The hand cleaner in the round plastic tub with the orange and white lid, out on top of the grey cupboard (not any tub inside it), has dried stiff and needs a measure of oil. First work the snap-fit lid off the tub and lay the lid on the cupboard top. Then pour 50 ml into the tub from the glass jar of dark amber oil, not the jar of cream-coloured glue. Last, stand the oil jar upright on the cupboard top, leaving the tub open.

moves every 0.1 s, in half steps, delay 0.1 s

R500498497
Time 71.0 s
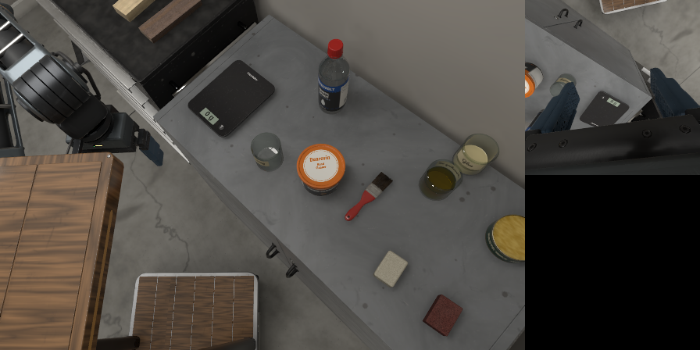C568 R418652320500600500400500501094e349613374

R510502495497498497500
R523508491494496495500
R545516483486492491500
R567526476479490485500
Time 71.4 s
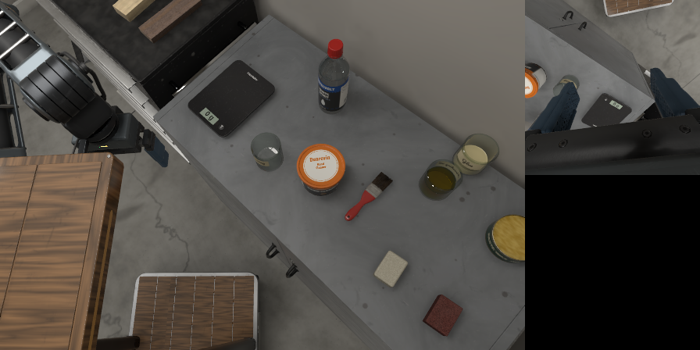C568 R422653319503600497400503499094e350614375

R581532472473488480500
R585534470471486478500
R584532472470486477500
R580528473469486474500
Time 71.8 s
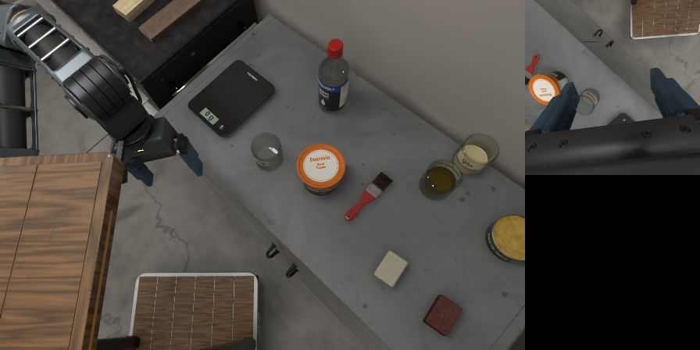C568 R438661314517596479402515488094e357623379

R572524477469486474500
R566522477469488474500
R559518479469488474500
R555516481468488473500
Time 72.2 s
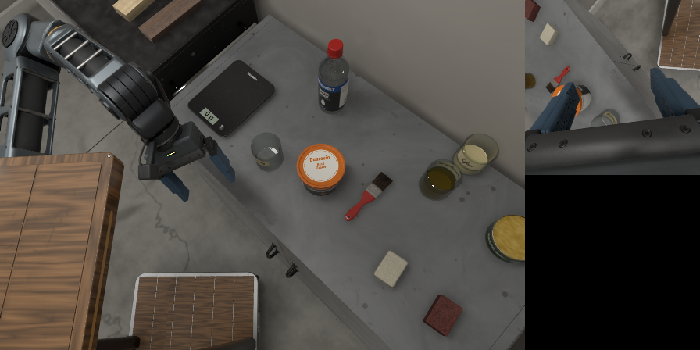C568 R453667310536585461407527475094e361638383

R553512484468488473500
R548510486469488474500
R543508486469488474500
R539506488469488474500
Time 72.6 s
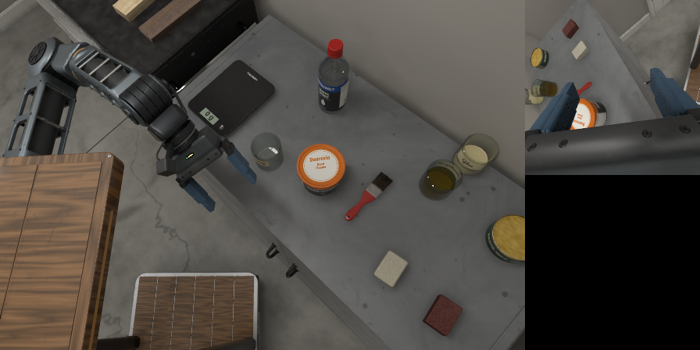C568 R464670307554566448416536460094e361657384

R536504491469488474500
R533504491469488474500
R529502493469488474500
R526500493471488476500
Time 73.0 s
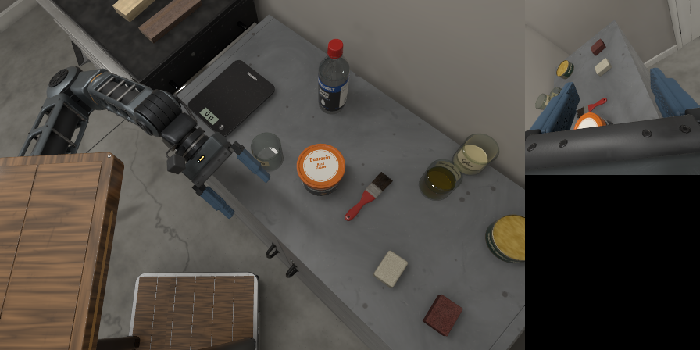C568 R471672306568543441427540445094e358678380

R519498495479492482500e484556479
R508498496489496491500e482484503
Re480434520
R500498497e482422524
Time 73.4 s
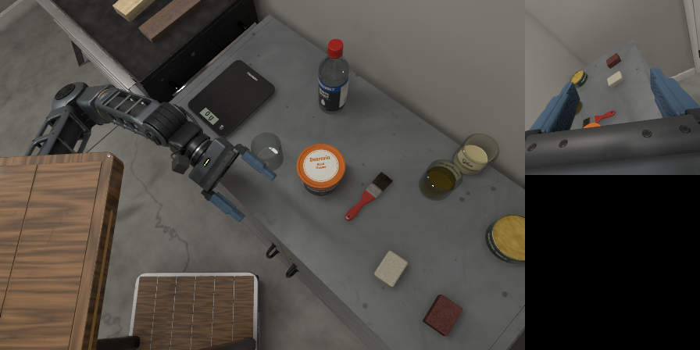C568 R475672305575527440435540436094e355689377

R500498497e486420520
Re489420517
Re491420514
Re494420510
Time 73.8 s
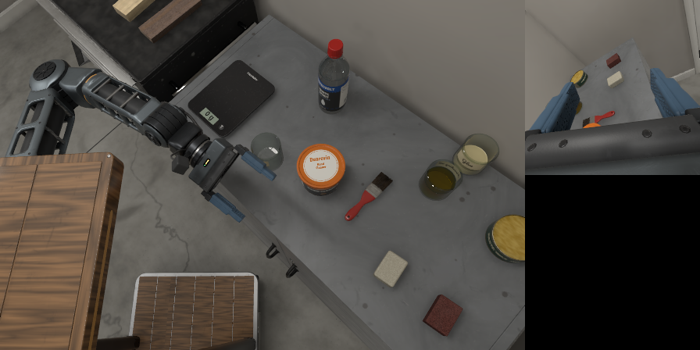C568 R475672305575527440435540436094e352672381

Re496420507
Re499428504
R500498497
Re504448498
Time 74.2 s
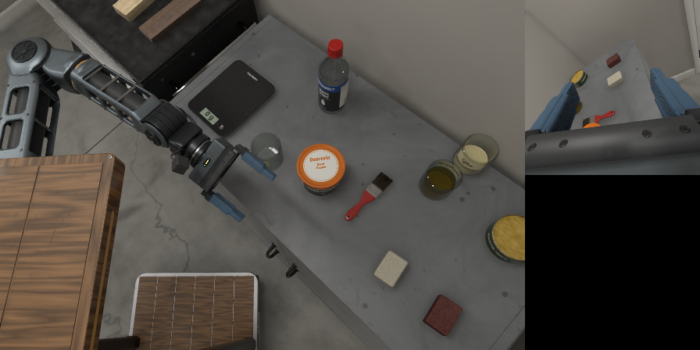C568 R475672305575527440435540436094e351655383

Re504442498
R500498497499500502460e504454498
R505498497491498495460e502498501
R515498497482492485460
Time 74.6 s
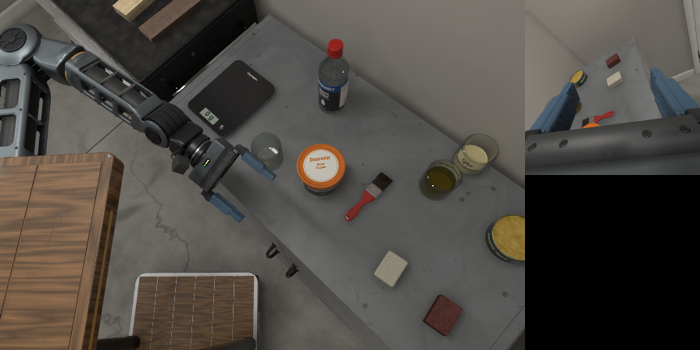C568 R475672305575527440435540435094e352645383

R520498498474488478500
R518496497470486477500
R517496499468486476460
R517496499470486477465e503616487
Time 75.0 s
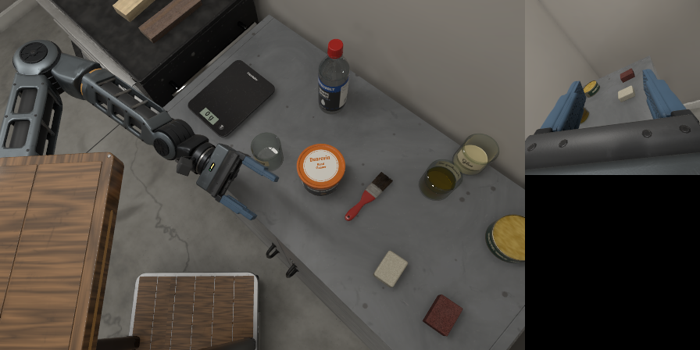C568 R479672305583503444447535423072e352657383

R514496502470486477500e501624477
R513494500470486477500e501630467
R512494502468484479500e500636456
R512494502468484479500e505630447
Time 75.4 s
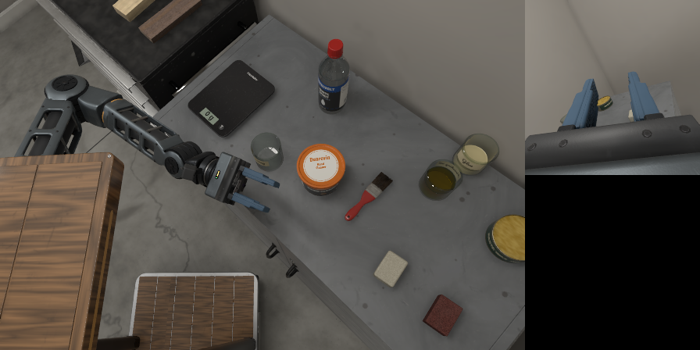C568 R482672306586478455460525412041e353683379

R510494503468484479500e508622441
R509496505468484479500e511616434
R509496505469482481500e512606429
R509496505469482481500e517596428
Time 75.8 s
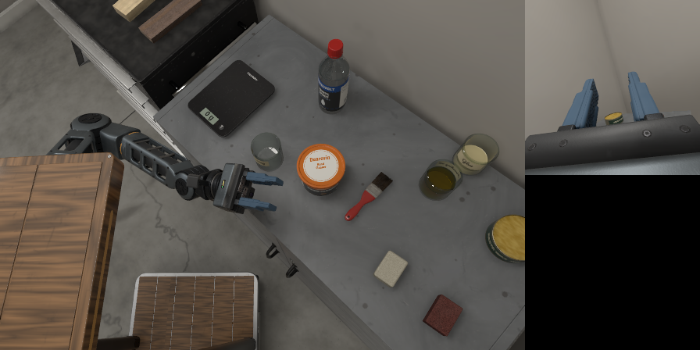C568 R484672307586458470472511405041e355708367

R507496504469484481500
R508498506467484483500
R506500505467482483500
R507500504467482483500
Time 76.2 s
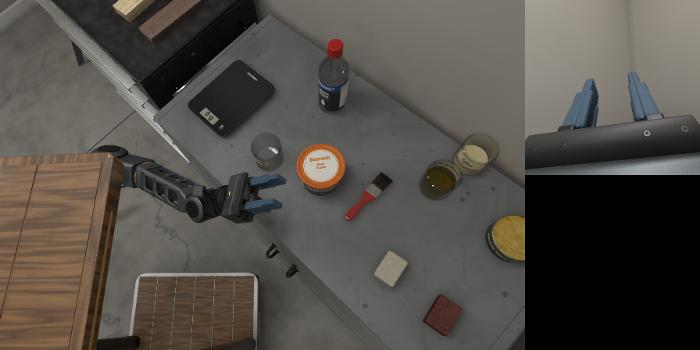C568 R485672308582443492484491402041e359727352

R507502504469482484500
R506502505468482486500
R506504505468480486500
R506502505468480486500
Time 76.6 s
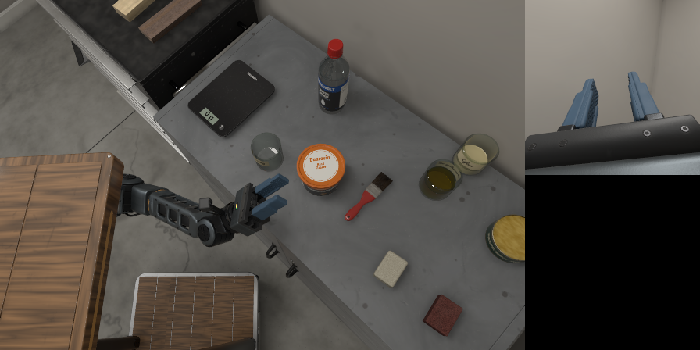C568 R487673309573434520496467406041e366739335

R507504504466482487500
R506506505466482487500
R507508504466480487500e547522419
R506510502466480487500e555508450
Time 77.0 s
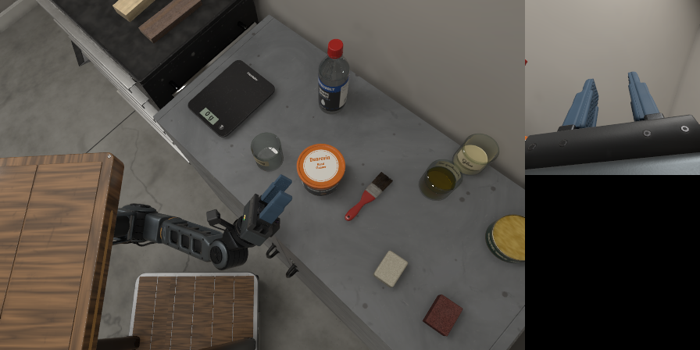C568 R489674311562435545504445416041e375748315

R507512501465482489500e563496475
R508512499465482489500e570488488
R508512499467482490500
R510512498467482490500
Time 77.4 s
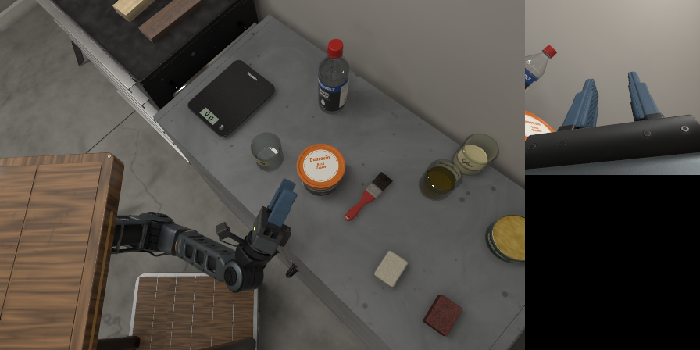C568 R490677311548445568508426434041e387748308

R510514498467480490500
R511514496464480490500
R511516496464482490500
R512518495465482492500
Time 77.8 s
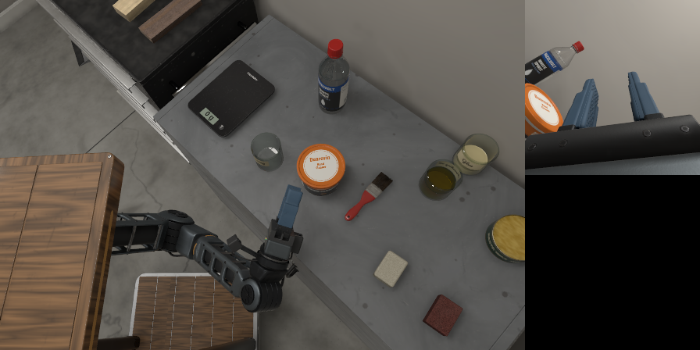C568 R492680311536458584510413452041e404743307

R512520495465480492500e562476463
R512520495465480492500e554482446
R514524493465482492500e546482439
R516526493467480490500e543478442
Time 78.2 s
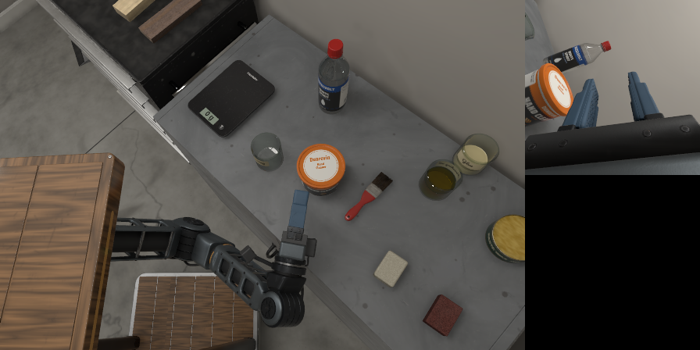C568 R496685311519482597508402481041e417738300

R516528493468480491500e542476447
R518532491468482491500e540476455
R515526492474484491500e532480462
R511518493482488493500e518486466
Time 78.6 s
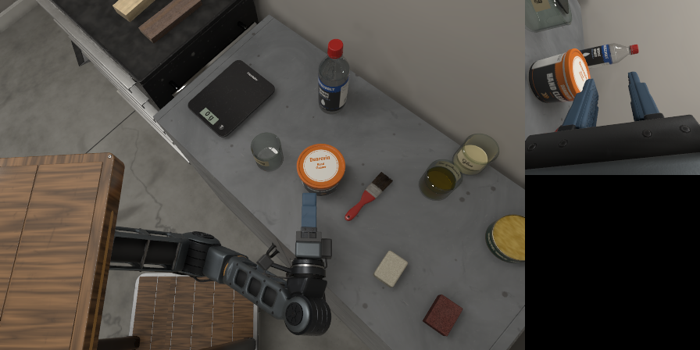C568 R499692310505504600502400504041e426733289

R504510495490494497500e508494475
hold
hold
hold
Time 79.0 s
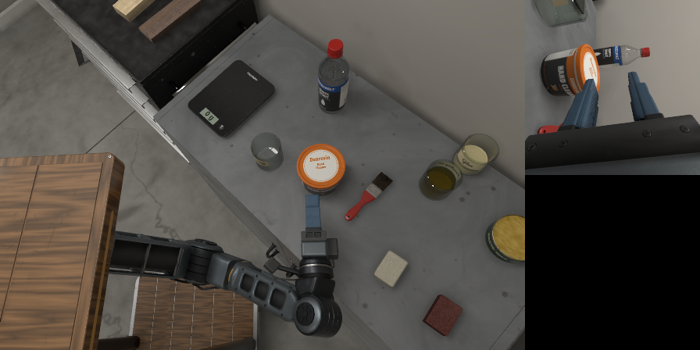C568 R500694309501511599500401511041e428731284

hold
hold
hold
R498494496
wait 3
R499506502500502500500
R499520507500506500500e476518491
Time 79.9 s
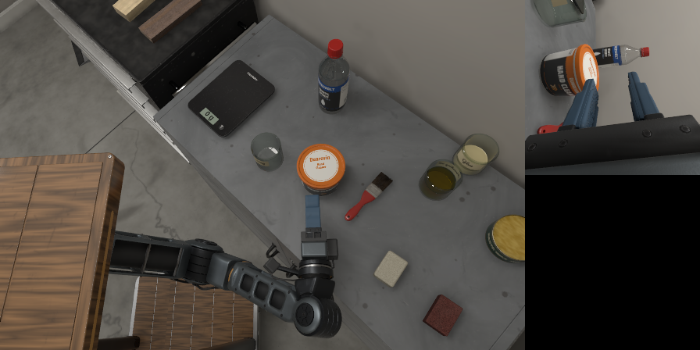C568 R500694309501511599500401511041e428731284

R503540515500514500500e456534481
R506554521500518500500e443542481
R507558526502518501500e444538495
R507554529503516500500
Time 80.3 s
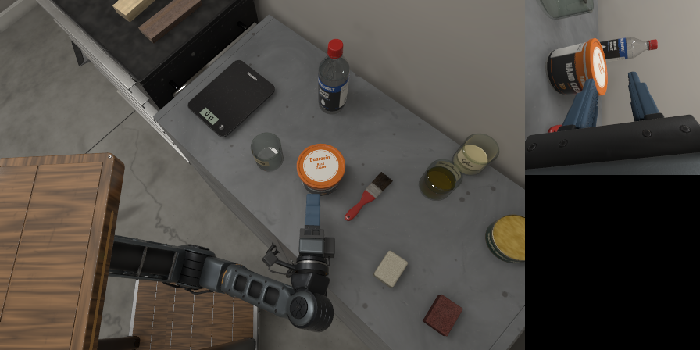C568 R501700311508511599501401511041e421737281

R506538534501510498500
R504524532500506500500
R504510529
R503504524
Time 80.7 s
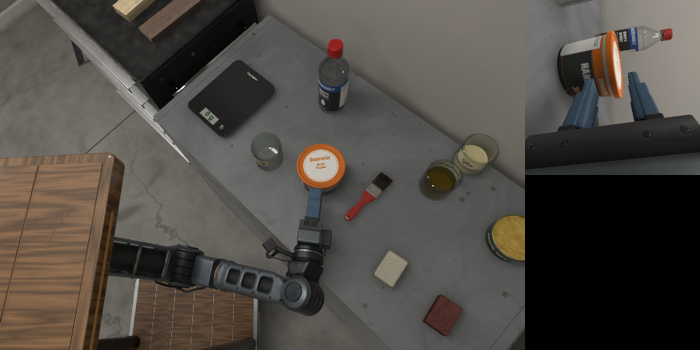C568 R503711319517510598502401510041e413741283

R504500517
R502492510
R500460503
R497430500
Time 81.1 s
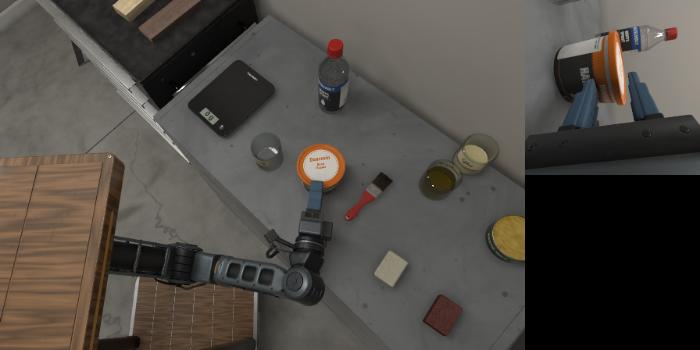C568 R504712323518510598503401510041e413741285

R498440499
hold
hold
hold
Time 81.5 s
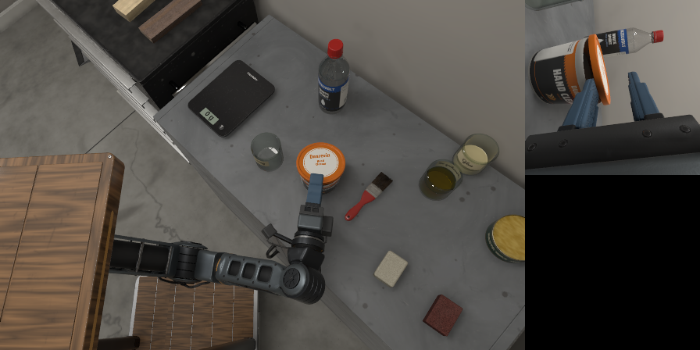C568 R504702324518511598502401510041e417739285

hold
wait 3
R500508497494500500460
R500518497489500501500
R498514499
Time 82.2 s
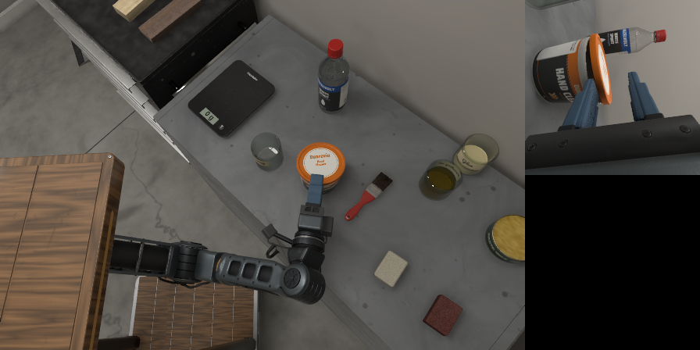C568 R504704323518513598503401513041e417739285

R498500499
R498486499
R498472499
R498458499
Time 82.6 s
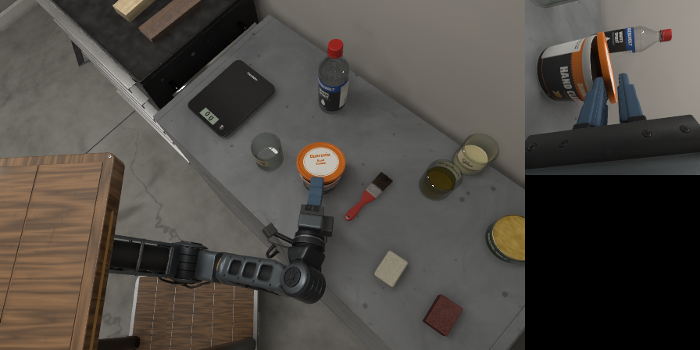C568 R504704324518515597503401515014e417739285

R497448497503500500500
R497454497506500500500
R498466499506500500500
R500482497
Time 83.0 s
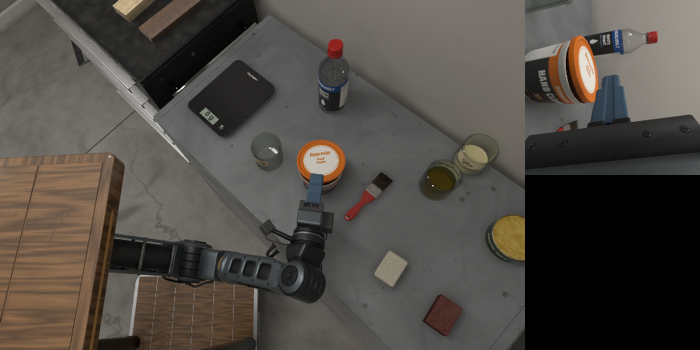C568 R504695324518513598503401513000e421737286

hold
R498496496501500498500
R498496499
hold
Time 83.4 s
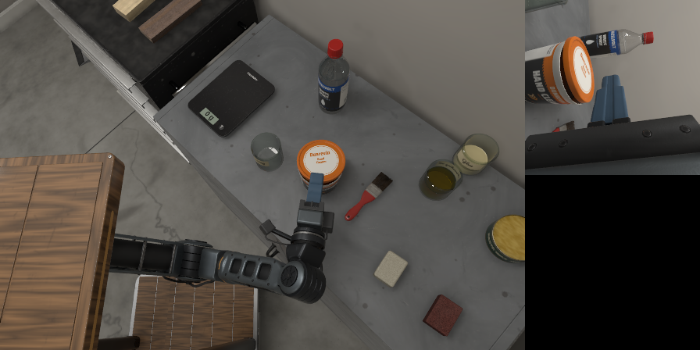C568 R504694323518512598502401512000e421736286

hold
hold
R496498499496504502538
R494502500490510505500
R492506504484516507500
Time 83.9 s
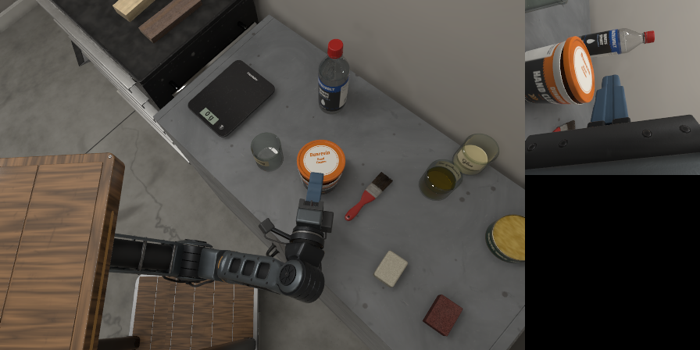C568 R504694324519514597503401514000e421737286

R489508504477520509500
R486508504474522509500
R487510502471522510500
R487510502471522510500
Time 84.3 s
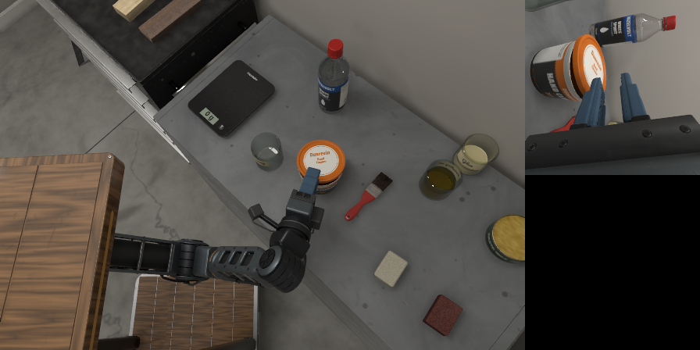C568 R502696325532532589513405529028e418738286

R487510502473522511500
R489512504477520509500
R493514505479516509500
R498518509482510509500e503498500
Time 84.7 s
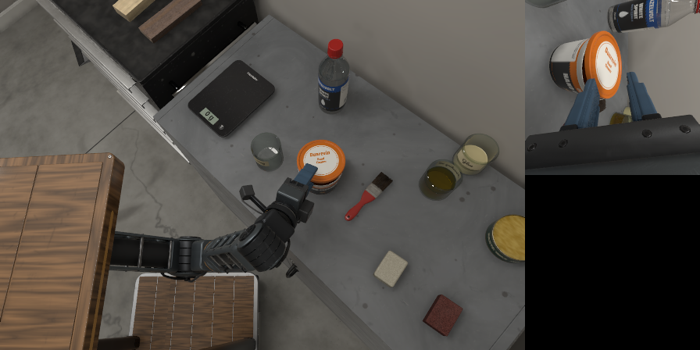C568 R500699326540549577524413542038e418738288

R504518511486504507500
R507512511492500504500
R508504515
R510500516
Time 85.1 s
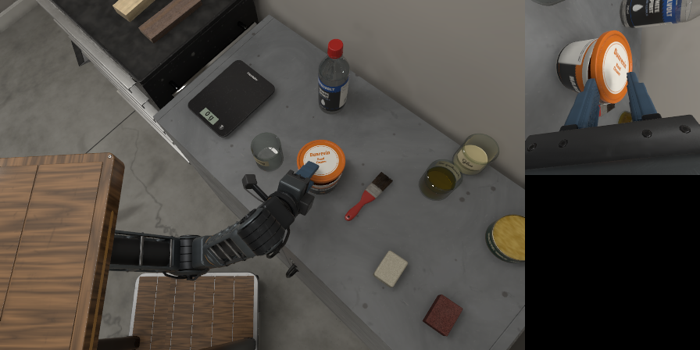C568 R501703329541558570530419550038e419738289

R510498516500500500500
R510496516
R508496515
R507496511
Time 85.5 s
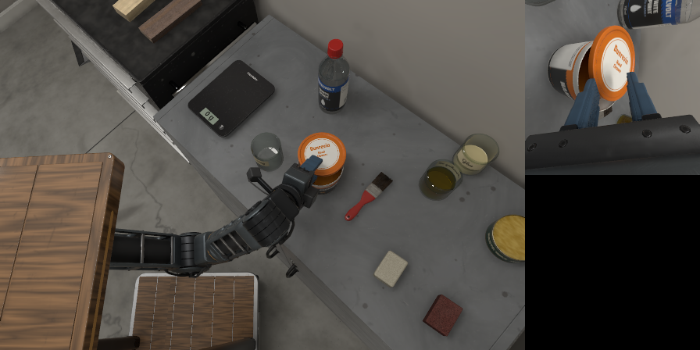C568 R503704333541559570530419551038e420737290

R505496507
hold
hold
hold
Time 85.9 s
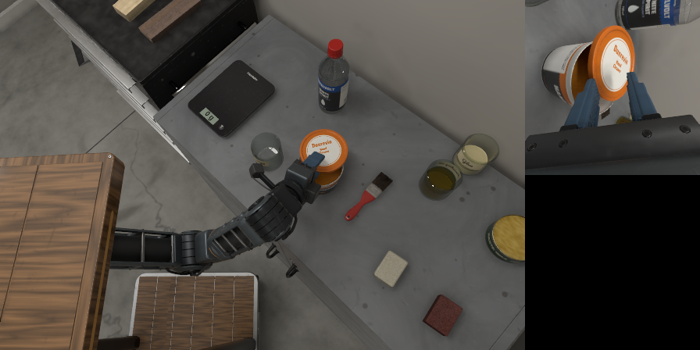C568 R504704334541559570530419551038e420736291

R497498497499498502500
R495498496496494502500
R497500495493490502500
R497500495492488504500
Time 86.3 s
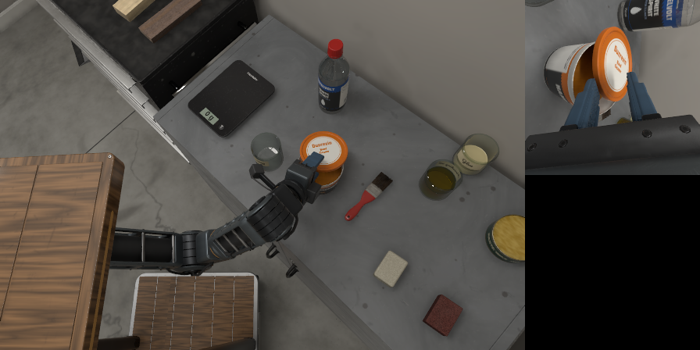C568 R504704334538560570529420553038e421736291

R497504497490490505500
R498506499492496504500
R498506499495500503500
R498502499496500502500
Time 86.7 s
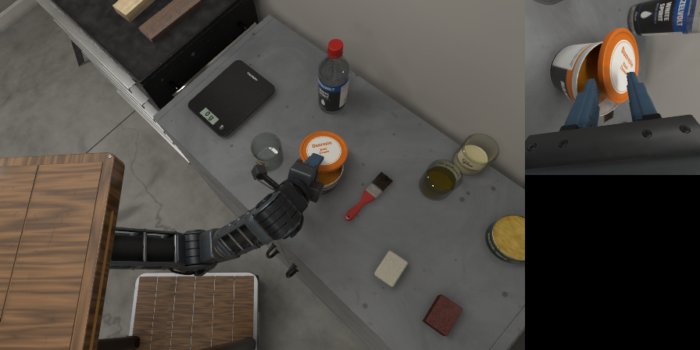C568 R504706334533566568528425559038e424734291

R498500499
hold
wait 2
R500498500
R500500503
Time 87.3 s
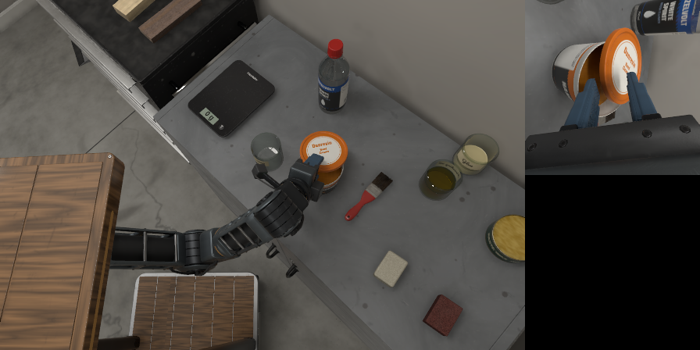C568 R504706334532567567529426560038e424734291

R502502504503500500500
R502504507504498498500
R504504508504498498500
R504502508507500498500
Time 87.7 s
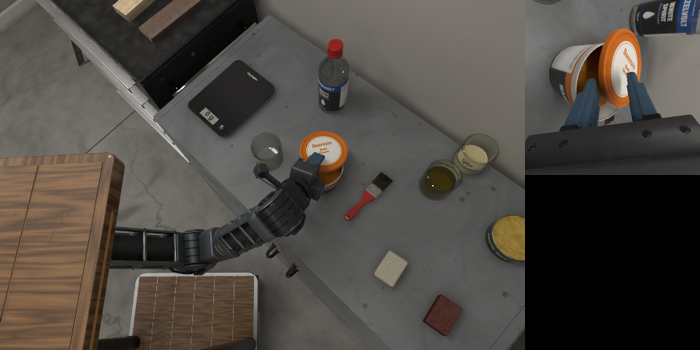C568 R504708336532565568528424559038e424734291

R502496504512500495500
R500492503516500493500
R500488500519500490500
R500486500522500490500
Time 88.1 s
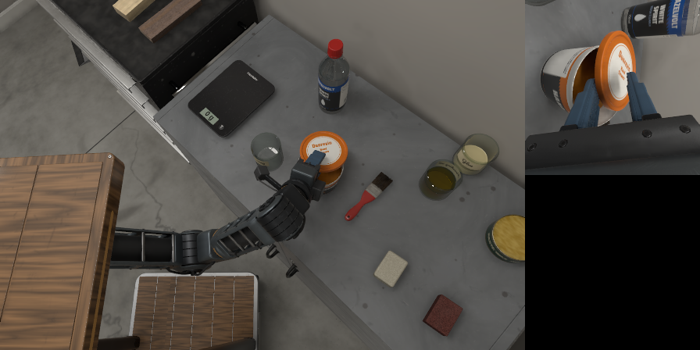C568 R505708337534559573526419553038e421736291

R498486499522500490500
R498486499522500490500
R498490499518500491500
R498490499512500495500
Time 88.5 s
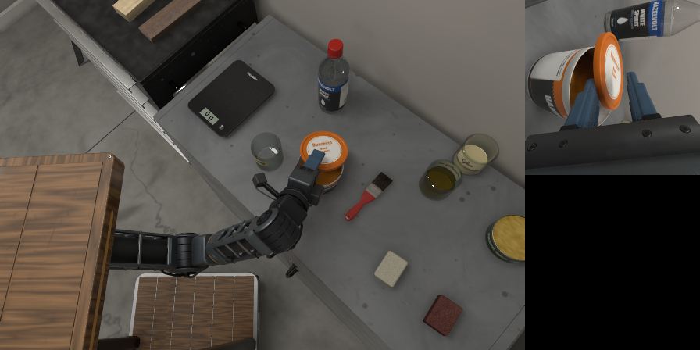C568 R505705337538543582519410539038e416739290

hold
R498496499501500498500
hold
R498496499500500500462
hold
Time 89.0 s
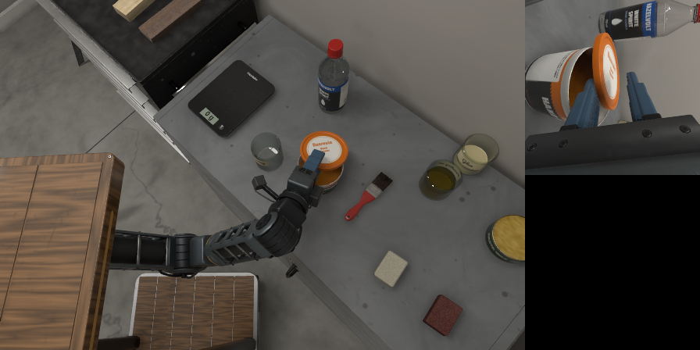C568 R505705337539540583517408536038e414741290

hold
hold
hold
hold
hold
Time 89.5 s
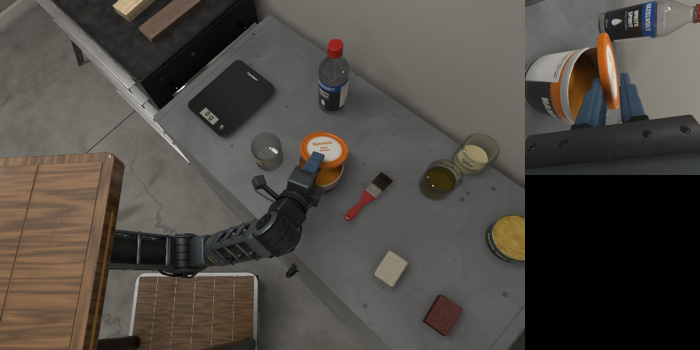C568 R505705337539540583517408536017e414740290

hold
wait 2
R500494497
R500488497
R498478496501500498500
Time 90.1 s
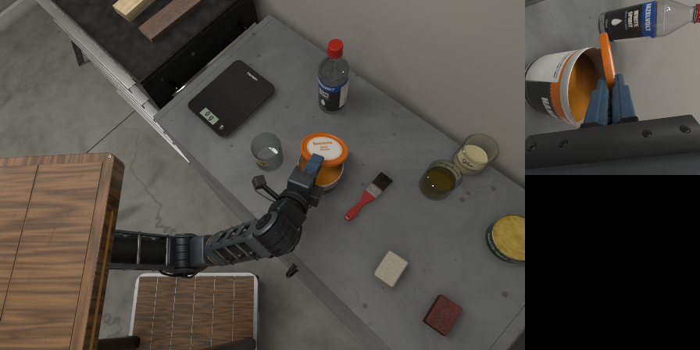C568 R505705337539540583517408536008e414740290

R497468495505500497500
R495462490510500495500
R493462486514500493500
R493466486516500493500
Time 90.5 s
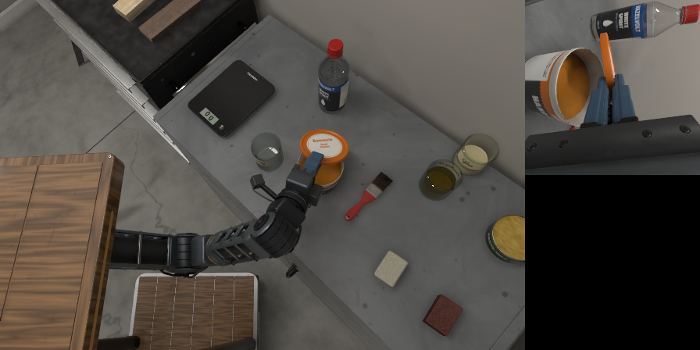C568 R505699337540536584515407533008e416739290

R493474489514500493500
R495484493508500496500
R498490496504500498500
hold
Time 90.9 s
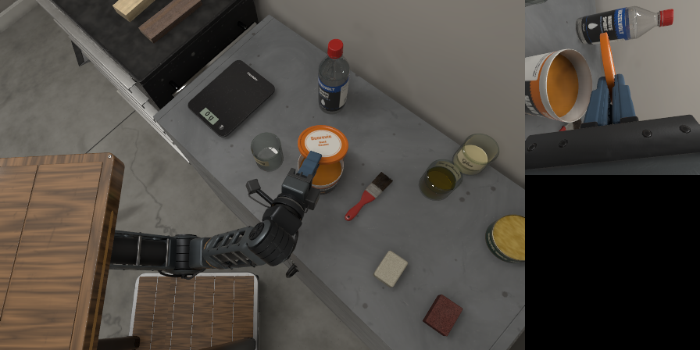C568 R504694335541527587512404524008e414740290

hold
hold
R509498489500504500500
R525500479499510502500
